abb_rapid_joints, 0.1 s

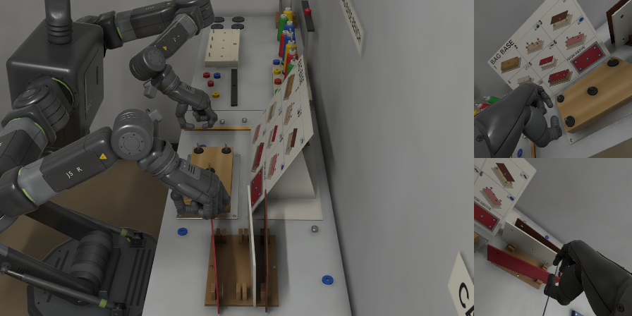R joints 117 91 -84 102 88 -78 11, 448 -501 191, 0 0 -100, 100 0 0, 9, tips 17 30 106, 17 65 108, 6 43 74, -10 40 66, -21 39 59. L joints 112 5 -92 118 63 -99 112, 398 -72 110, 7 0 -100, -100 0 -7, 9, tips 18 -30 106, 18 -64 108, 7 -43 74, -10 -41 66, -21 -39 60. Torso joints 186. Base. Camera 553 -1246 862, -4 81 -58, 100 3 -2
T_ROB_R: MoveAbsJ [117.0,90.9,-83.6,101.8,87.7,-77.7,11.1], vmax, fine, tool0;
T_ROB_R: g_MoveTo 9.0;
T_ROB_R: Set_thumb [17.1,30.0,106.1];
T_ROB_R: Set_index [17.5,64.7,108.1];
T_ROB_R: Set_middle [6.1,43.3,73.9];
T_ROB_R: Set_ring [-9.7,40.2,65.7];
T_ROB_R: Set_little [-21.1,39.4,59.4];
T_ROB_L: MoveAbsJ [112.3,4.7,-92.2,118.2,63.0,-99.1,111.9], vmax, fine, tool0;
T_ROB_L: g_MoveTo 8.7;
T_ROB_L: Set_thumb [17.5,-30.1,106.1];
T_ROB_L: Set_index [17.5,-64.3,107.9];
T_ROB_L: Set_middle [6.6,-43.4,73.8];
T_ROB_L: Set_ring [-9.8,-40.6,65.6];
T_ROB_L: Set_little [-21.4,-38.8,59.6];
Set_torso [186.1];
Set_base [0.0,0.0,0.0];

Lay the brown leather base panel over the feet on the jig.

T_ROB_R: MoveAbsJ [115.2,91.1,-85.8,102.1,87.0,-74.9,11.3], vmax, fine, tool0;
T_ROB_R: g_MoveTo 9.3;
T_ROB_R: Set_thumb [17.1,29.1,106.4];
T_ROB_R: Set_index [17.7,64.8,107.3];
T_ROB_R: Set_middle [6.1,43.6,73.6];
T_ROB_R: Set_ring [-9.8,40.2,65.6];
T_ROB_R: Set_little [-21.7,39.1,59.5];
T_ROB_L: MoveAbsJ [110.0,4.8,-94.2,117.8,61.0,-97.8,112.2], vmax, fine, tool0;
T_ROB_L: g_MoveTo 8.8;
T_ROB_L: Set_index [18.2,-64.2,107.8];
T_ROB_L: Set_middle [6.6,-43.9,73.6];
T_ROB_L: Set_ring [-9.9,-40.4,65.1];
T_ROB_L: Set_little [-21.2,-38.8,59.6];
Set_torso [199.0];
Set_base [-0.1,0.1,0.0];
